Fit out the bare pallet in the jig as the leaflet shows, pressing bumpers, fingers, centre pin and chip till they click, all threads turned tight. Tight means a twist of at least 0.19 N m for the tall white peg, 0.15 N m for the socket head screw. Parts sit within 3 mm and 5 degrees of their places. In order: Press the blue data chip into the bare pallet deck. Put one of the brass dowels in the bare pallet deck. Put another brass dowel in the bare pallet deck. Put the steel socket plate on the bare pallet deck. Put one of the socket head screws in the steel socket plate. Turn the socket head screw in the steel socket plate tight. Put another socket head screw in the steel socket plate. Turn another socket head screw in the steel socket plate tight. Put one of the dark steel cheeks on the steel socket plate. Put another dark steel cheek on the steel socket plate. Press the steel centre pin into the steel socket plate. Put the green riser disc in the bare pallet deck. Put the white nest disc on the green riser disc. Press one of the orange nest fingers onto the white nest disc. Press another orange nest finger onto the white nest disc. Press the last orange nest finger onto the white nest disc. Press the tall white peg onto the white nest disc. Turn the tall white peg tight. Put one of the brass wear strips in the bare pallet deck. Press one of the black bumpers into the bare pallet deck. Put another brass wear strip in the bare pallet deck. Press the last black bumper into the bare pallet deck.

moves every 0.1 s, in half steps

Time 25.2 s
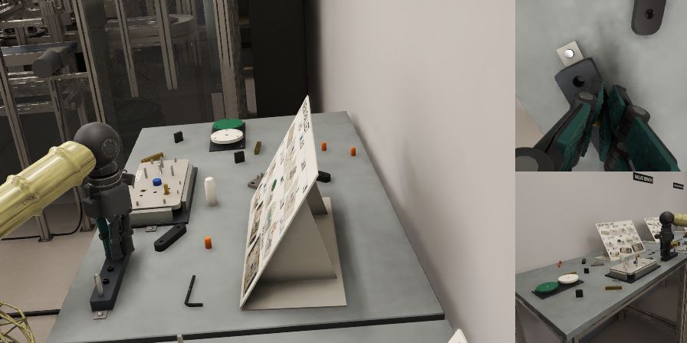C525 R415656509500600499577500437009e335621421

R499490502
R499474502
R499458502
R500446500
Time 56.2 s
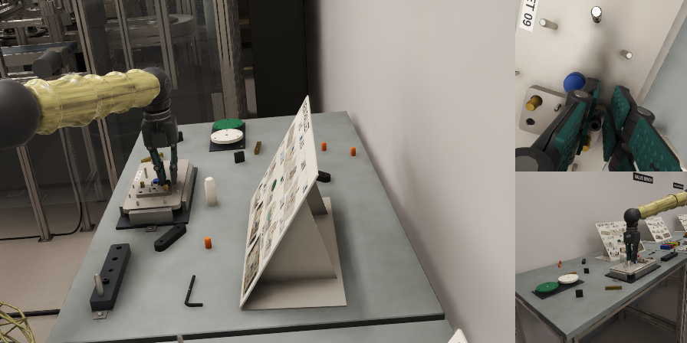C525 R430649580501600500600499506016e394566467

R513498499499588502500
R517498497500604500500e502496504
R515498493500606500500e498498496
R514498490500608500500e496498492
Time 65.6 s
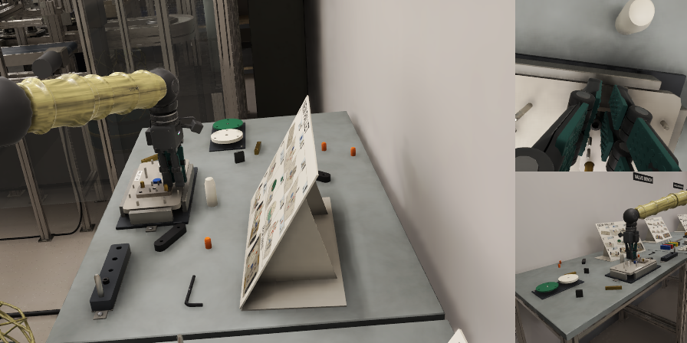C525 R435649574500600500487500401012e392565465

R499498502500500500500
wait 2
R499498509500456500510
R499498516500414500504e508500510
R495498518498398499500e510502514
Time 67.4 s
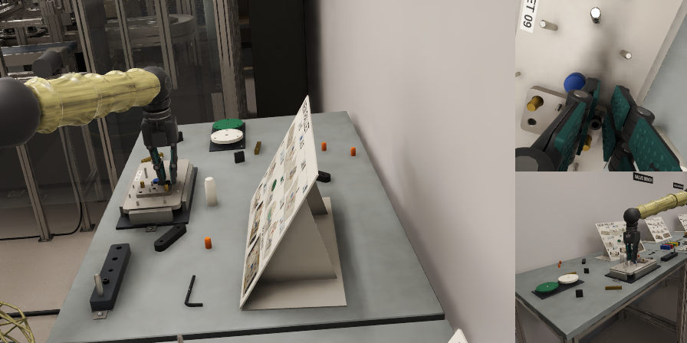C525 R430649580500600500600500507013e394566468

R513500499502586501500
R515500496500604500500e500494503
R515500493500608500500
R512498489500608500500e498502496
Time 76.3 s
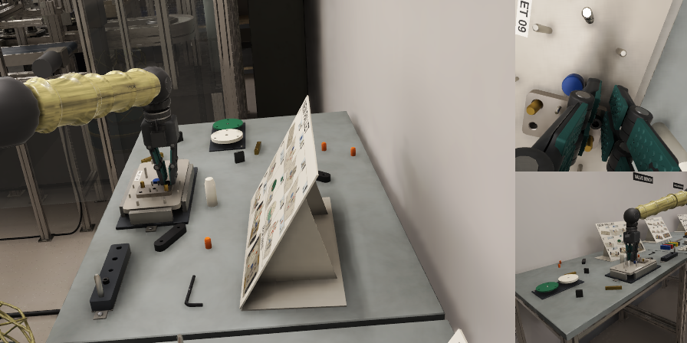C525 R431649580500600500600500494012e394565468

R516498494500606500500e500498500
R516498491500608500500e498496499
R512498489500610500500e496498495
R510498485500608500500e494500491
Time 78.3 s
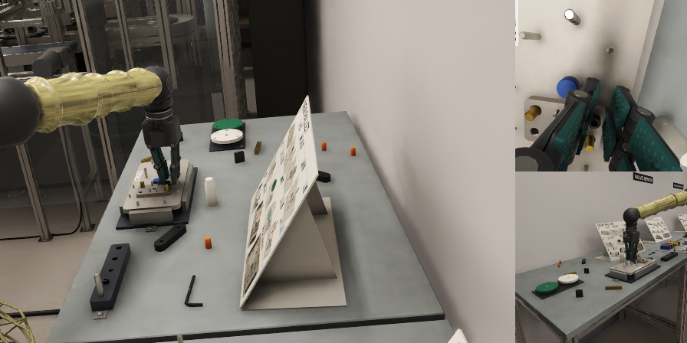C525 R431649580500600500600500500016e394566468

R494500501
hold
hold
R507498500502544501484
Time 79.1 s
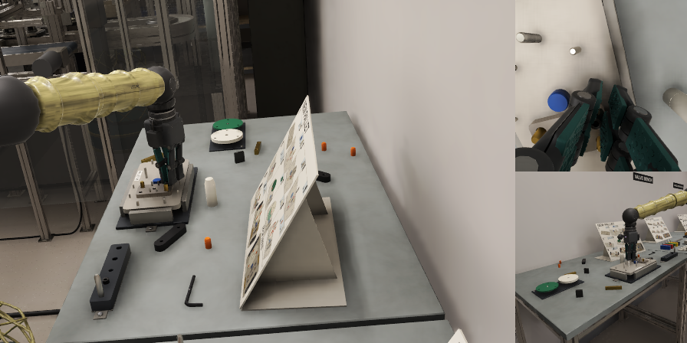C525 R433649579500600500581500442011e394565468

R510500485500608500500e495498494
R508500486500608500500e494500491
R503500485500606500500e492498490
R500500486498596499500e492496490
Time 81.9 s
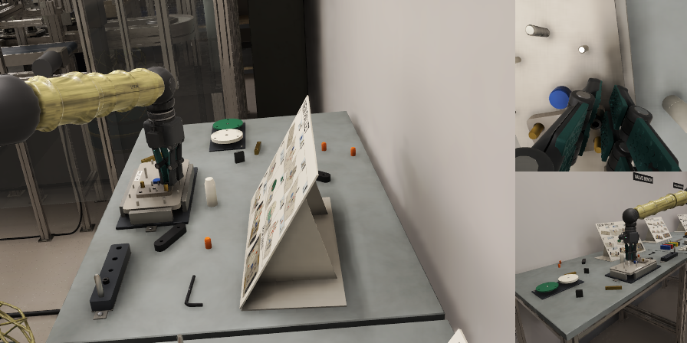C525 R433649579500600500587500450012e394565468

R512498489500608500500e498500499
R509498487500608500500e494498491
R508498486500606500500e495498494
R503498485500606500500e492498490
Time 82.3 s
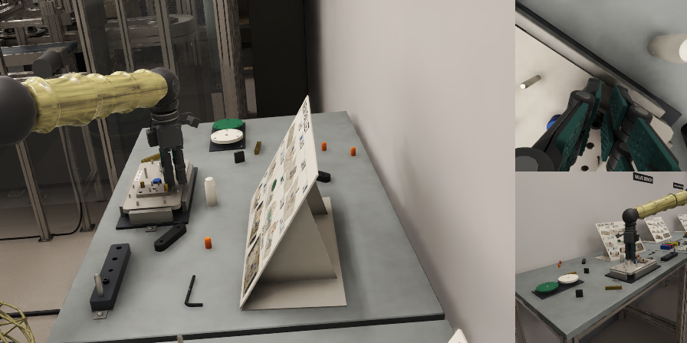C525 R435649576500600500524500403012e393565467

R501498488500598500500e492496490
R499498494500560500500e496500495
hold
hold
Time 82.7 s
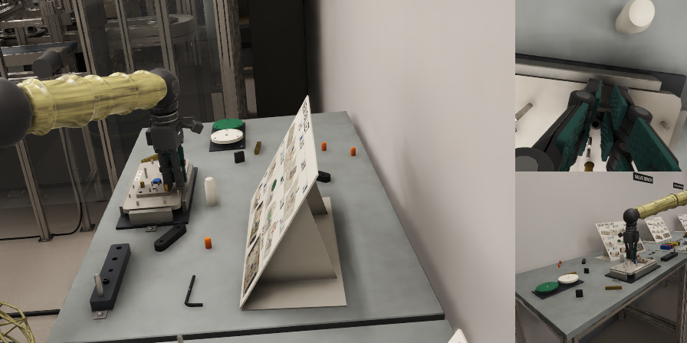C525 R435649574500600500488500401012e392565465

hold
R498498510500458500510
R497498518498414499504
R495498521498396499500e510500514
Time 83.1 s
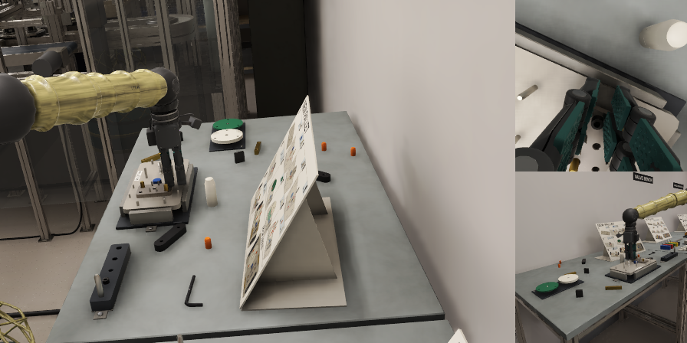C525 R435649577500600500527499404017e393564467

R492498514500394500500e507508507
R491498513500394500500e505508503
R489500512500392500500e503504502
R485500511498392499500e504504505
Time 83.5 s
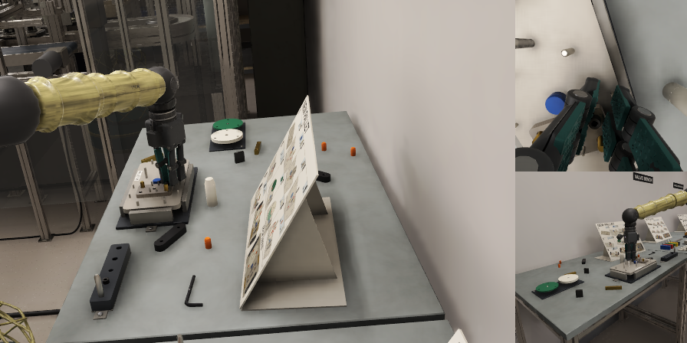C525 R433649579500600500588500453016e394565468

R483498507498392499500e502506501
R482498505500400500500
R489500502500438500500
R496500502500478500500
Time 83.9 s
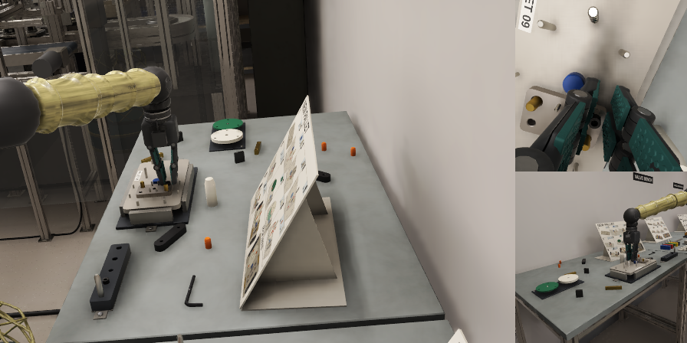C525 R430649580500600500600500509016e394566468

hold
hold
R506498499500544500484
R511498498500586500500e500496500
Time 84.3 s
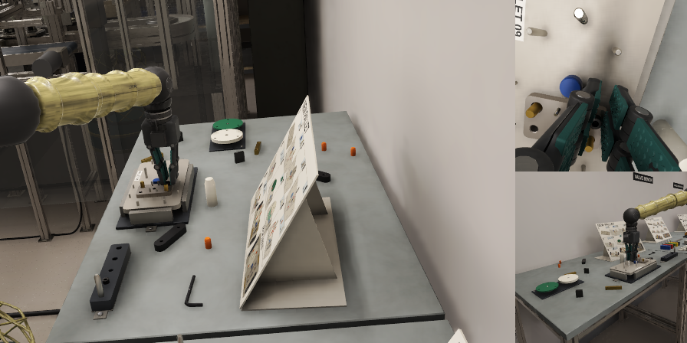C525 R431649580500600500599500488012e394565468

R515498496500604500500e500498500
R515498493500606500500e498496499
R512498489500608500500e496496495
R511498488500608500500e494498491
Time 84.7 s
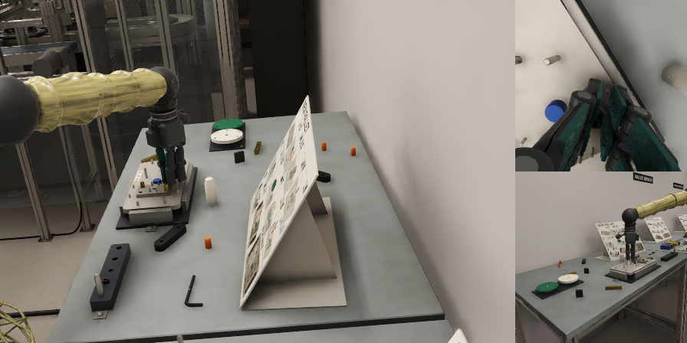C525 R434649578499600500560501420011e393565468

R508498486498608499500e494498491
R503498485498606499500e492498490
R501498488500596500500e492498490
R500498493500560500500
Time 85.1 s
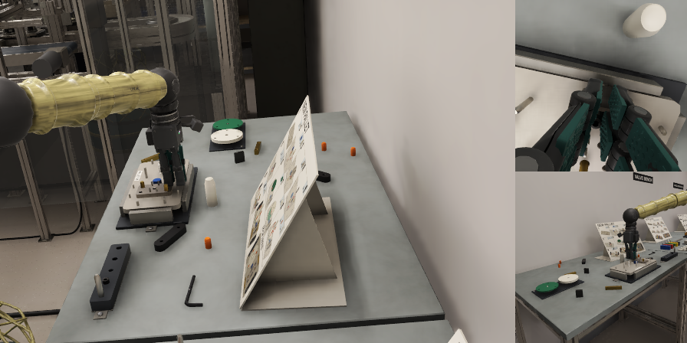C525 R435649574500600500491500400011e392565465

R500498500500522500500
hold
hold
R499498509500456500510
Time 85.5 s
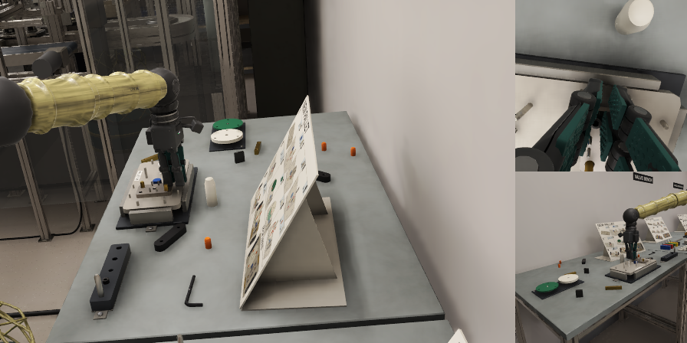C525 R435649574500600500491500400011e392565465

R497498518500412500505e508500510
R495500518500396500500e507504507
R492500514501398498500e506504509
R491500513501396498500e504502505
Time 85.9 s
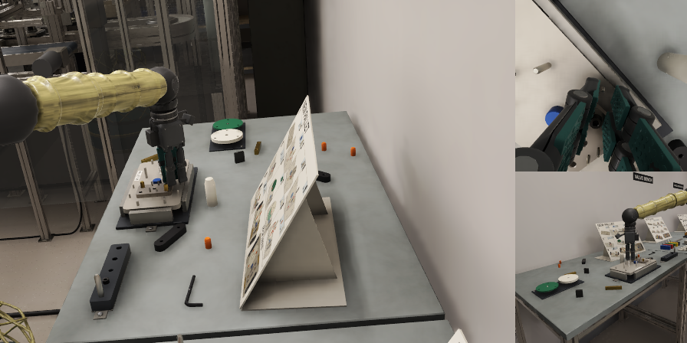C525 R434649578500600500563500422016e393565467

R488500514498394499500e505504506
R485500511498392499500e503504502
R483498507500392500500e500504497
R483498503500400500500e498504496
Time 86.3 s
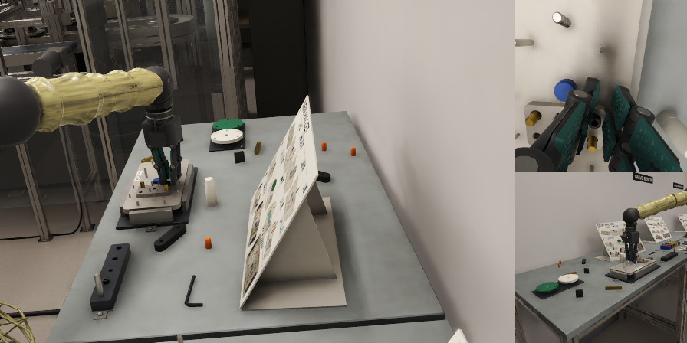C525 R431649580500600500600500491016e394565468

R489500502500436500500e500504500
hold
R499498502
hold
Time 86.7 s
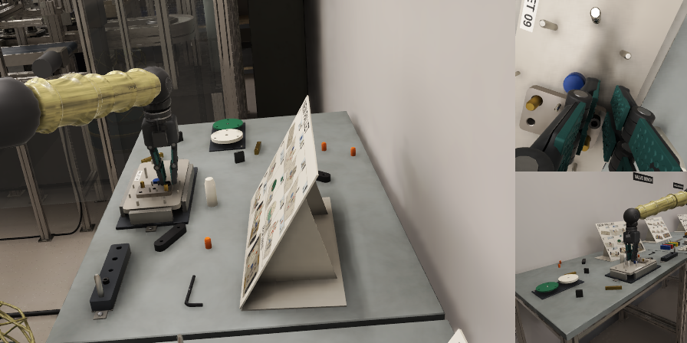C525 R430649580500600500600500510016e394566468

R500498500500508500484
R506500499500544500500
R513500499500582500500e500496503
R515500496500600500500e500498503
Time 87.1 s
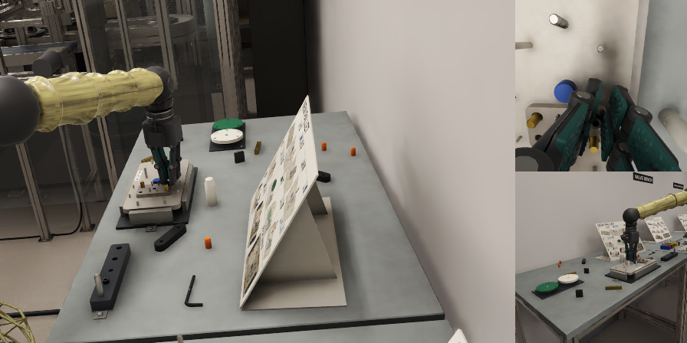C525 R432649580500600500595500469012e394565468

R515498493500606500500e498498496
R512498489500608500500e498498499
R510498485500608500500e495498494
R508498486500608500500e492496490
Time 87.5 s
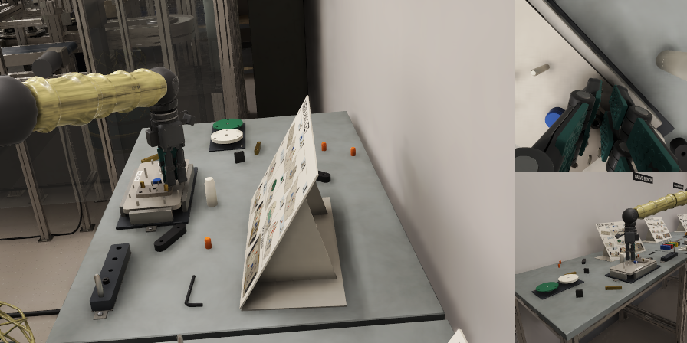C525 R435649577500600500543500409012e393565467

R503498485500606500500e492498490
R500498486500596500500e492498490
R499498492500560500500e496502495
hold
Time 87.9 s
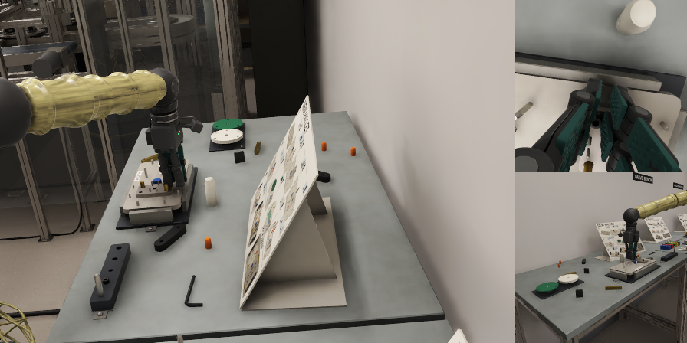C525 R435649574500600500488500401012e392565465

R499498502499504502500
hold
hold
R499498502500500500510
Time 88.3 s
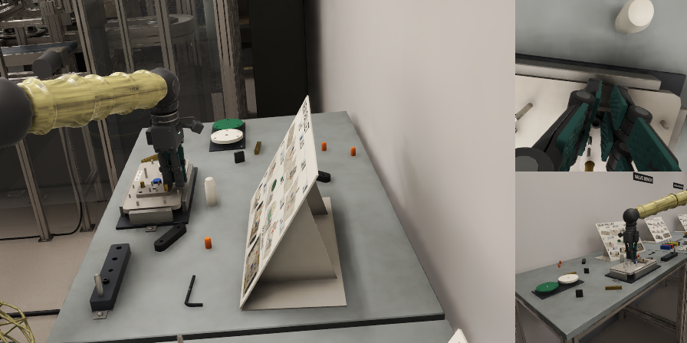C525 R435649574500600500487500401012e392565465

R499498502500500500504
R499498502498492499500
R499500509498456499500
R497500515500418500500e508500513
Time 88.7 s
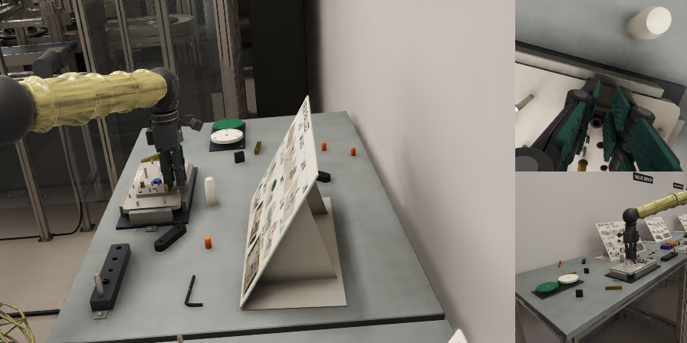C525 R435649576500600499510499400016e392564466

R495500518500400500500e507506507
R494500515500396500500e505504506
R491498513500396500500e506502509
R486498512500394500500e503504502
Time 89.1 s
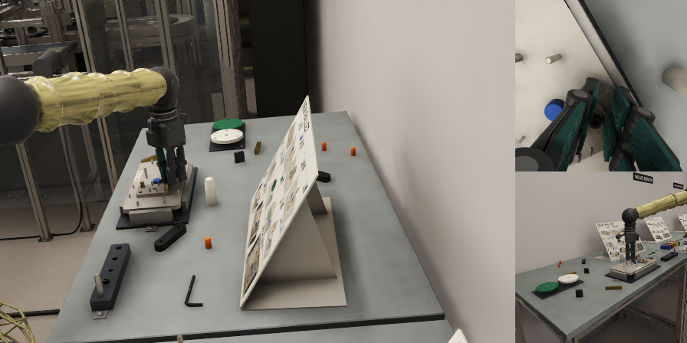C525 R434649579500600500577500436016e394565468

R485498511500392497500e502502501
R484500506500392497500e500504500
R483500503500400500500e498504496
R489500502500438500500e498502496
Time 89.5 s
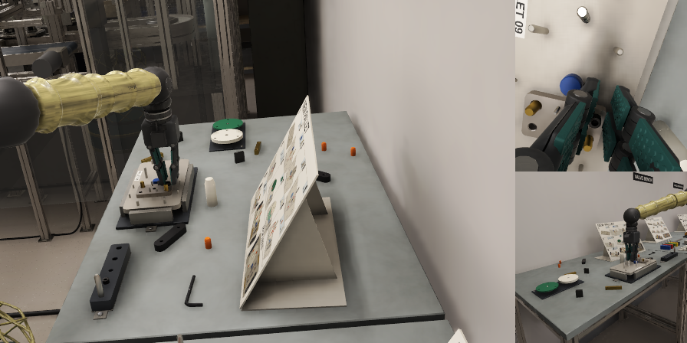C525 R431649580500600500600500500016e394566468

R496498502500478500500e500502500
hold
hold
R499498502500500500484
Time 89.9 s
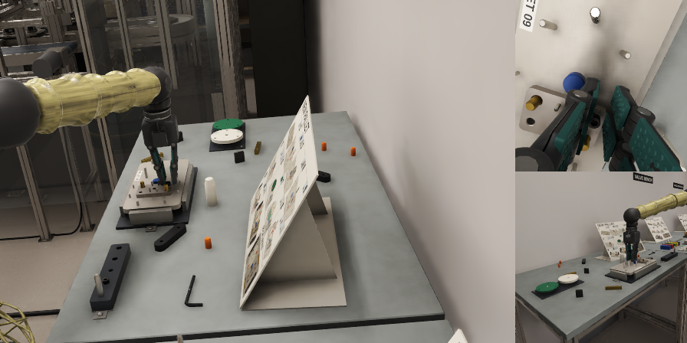C525 R430649580500600500600500510016e394566468

hold
hold
hold
R502498501500508500500
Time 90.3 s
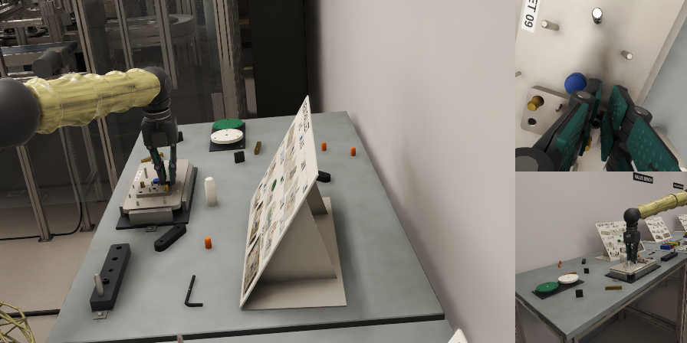C525 R430649580500600500600500510012e394566468

R507498500500544500500
R514498498500584500500e500496500
R515498496500602500500e500498500
R515500493500606500500e498496499
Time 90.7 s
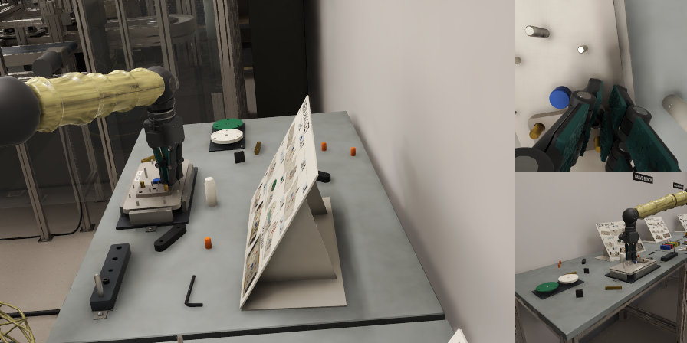C525 R433649579500600500586501450011e394565468

R512500489498606499500e498496499
R509500487498606499500e496498495
R508500486500606500500e495498494
R503500485500606500500e492500490
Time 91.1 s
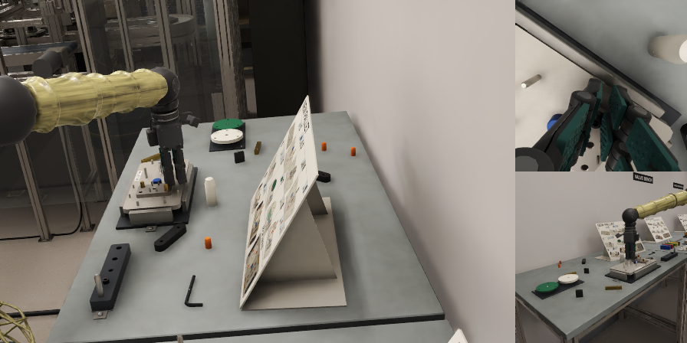C525 R435649576500600500525500403011e393565467

R500500486500592500500e492500490
R500500493500554500500e496500495
R500500500498518499500
hold
